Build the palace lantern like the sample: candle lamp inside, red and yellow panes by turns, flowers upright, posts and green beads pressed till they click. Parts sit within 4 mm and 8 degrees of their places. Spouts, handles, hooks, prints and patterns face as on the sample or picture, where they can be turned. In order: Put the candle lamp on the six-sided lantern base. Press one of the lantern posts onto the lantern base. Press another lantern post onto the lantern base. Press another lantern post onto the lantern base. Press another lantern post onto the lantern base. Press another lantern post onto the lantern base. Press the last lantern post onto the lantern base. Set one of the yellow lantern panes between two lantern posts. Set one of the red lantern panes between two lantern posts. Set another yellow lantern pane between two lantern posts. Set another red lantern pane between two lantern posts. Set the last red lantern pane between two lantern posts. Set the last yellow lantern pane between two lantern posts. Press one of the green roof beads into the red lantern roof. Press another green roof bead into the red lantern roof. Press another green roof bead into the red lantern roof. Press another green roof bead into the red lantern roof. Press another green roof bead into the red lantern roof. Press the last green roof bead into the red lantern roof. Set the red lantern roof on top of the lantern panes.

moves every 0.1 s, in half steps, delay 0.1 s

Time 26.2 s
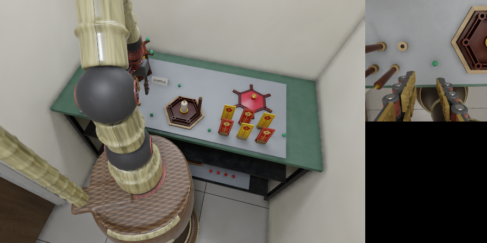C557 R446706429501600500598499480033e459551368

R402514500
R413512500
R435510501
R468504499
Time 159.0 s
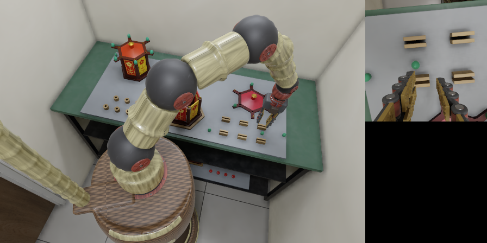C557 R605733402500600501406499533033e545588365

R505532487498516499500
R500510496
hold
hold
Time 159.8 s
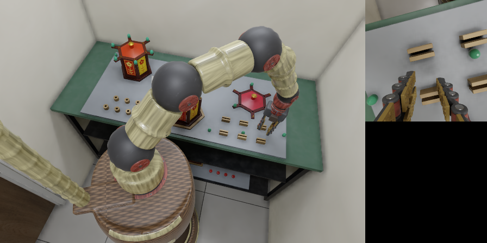C557 R607740399500600500409500542033e547591366

R450496496503484499500
R426496495501476498500
R419494496500472500500
R425496497500476500500
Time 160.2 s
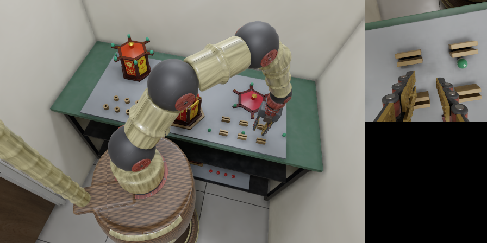C557 R595740399501600500404500529037e540585366

R443498496500482500500
R468498498499490502500
hold
hold
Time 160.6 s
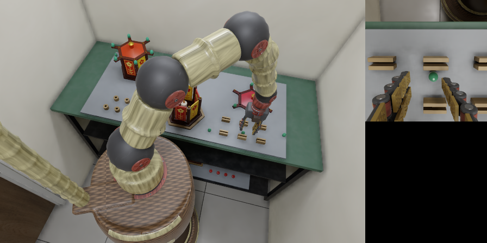C557 R585740399501600500402501518050e537583367

hold
R497502497
R497512497
R499524497
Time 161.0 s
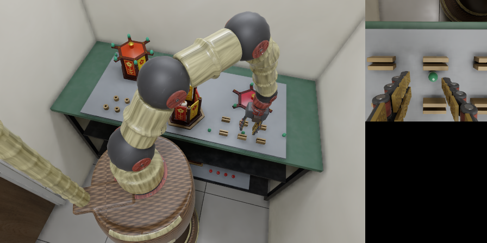C557 R585741399500600500402500519050e538584367

R501530498500500500497
R499526497
R499516497
R499504497
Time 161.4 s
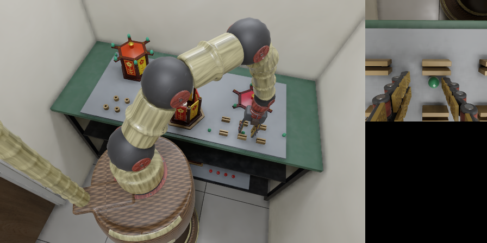C557 R586747399500600500402500518049e540589369

hold
R498496499
R498496499500500500460
R498496499500500500460
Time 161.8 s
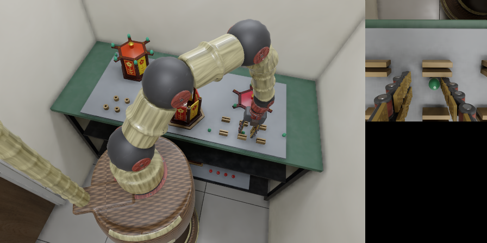C557 R586748399500600500402500519046e540589369

R499496497501500498460
R499496497501500498463
hold
hold
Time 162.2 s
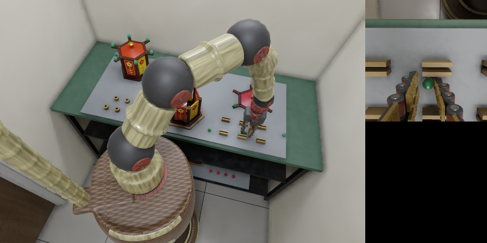C557 R586747399501600500402501519017e540589369

hold
hold
R499494497
R499474497
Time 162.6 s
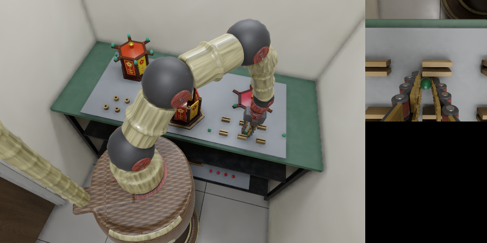C557 R586747399501600500402501518016e540589369

R500450500
R506428516
R516422535
R531446561
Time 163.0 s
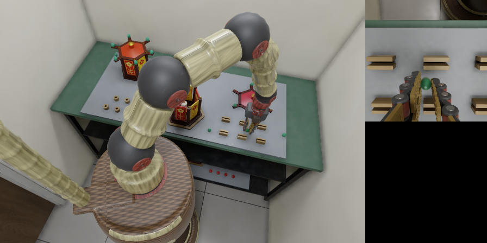C557 R587736402501600500402501519016e535581368

R541484578
R542516585
R540528580
R528534557
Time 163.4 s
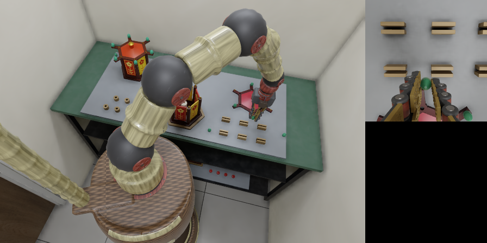C557 R597736421500600499402500519016e539590377

R516532533
R505522513
R499510502503500499500
hold
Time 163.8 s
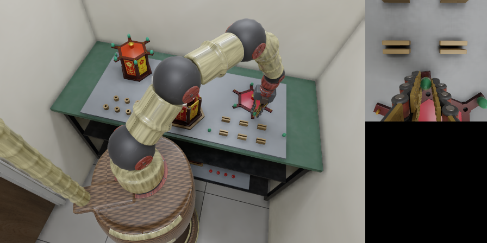C557 R599741426500600500402500518016e541596380

R499498497
hold
hold
hold
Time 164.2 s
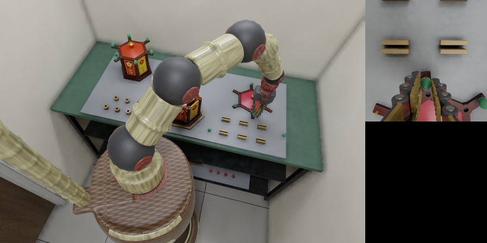C557 R599742426500600500402500518016e542597380

R498498495
R498500495
R500502496
R499506497
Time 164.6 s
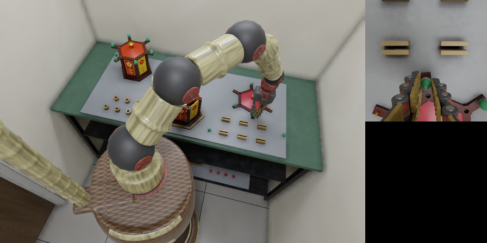C557 R599742425500600500402500518016e542597380

R499508497
R499508497
R499506497
R499506497
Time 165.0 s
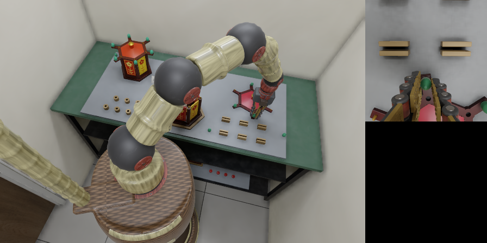C557 R599745425500600500402500518016e542599380

R497506497
R497508497
R495514496
R499496497
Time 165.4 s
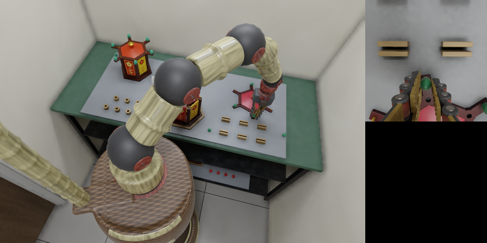C557 R599745425501600500402501518016e543600380

hold
hold
hold
hold
hold
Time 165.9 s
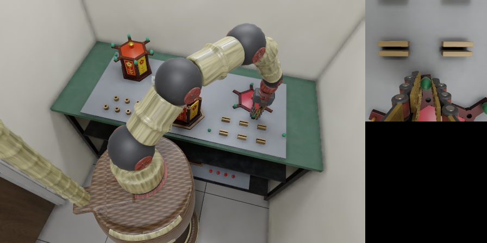C557 R600745425500600500402500518016e543599380

R498496499500500500514
hold
hold
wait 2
R497496497
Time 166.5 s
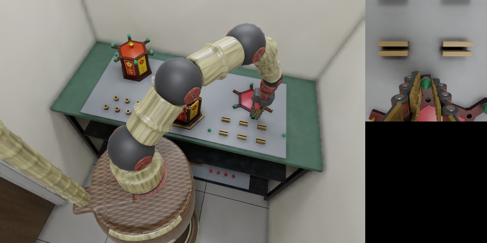C557 R599745425500600500402500518022e543599380

hold
hold
R499494497
R499470497
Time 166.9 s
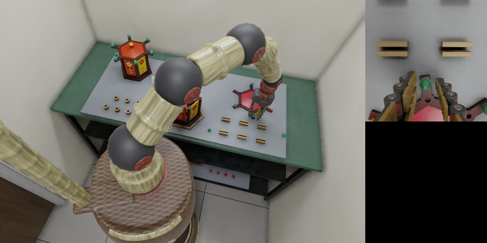C557 R599745425500600500402500518030e542599380

R494438498
R472428488500500500503
R437442474499502502500
R413470465
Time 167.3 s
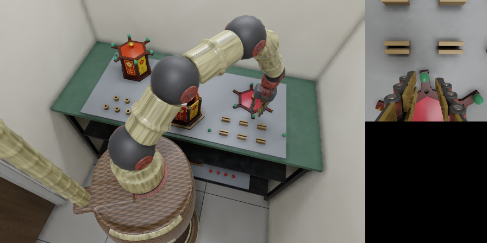C557 R595734424500600500402500519030e537587377

R403496463500502500500
R399512462
R399514462499502502500
R400512460
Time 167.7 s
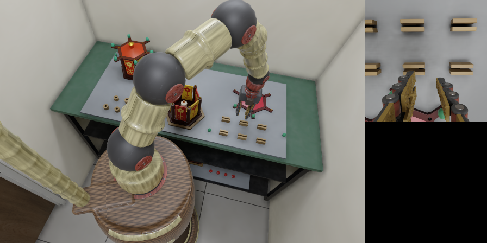C557 R574734416501600500402501520033e527579375

R400512460
R400512460500502500500
R397512461
R407510463499502502500
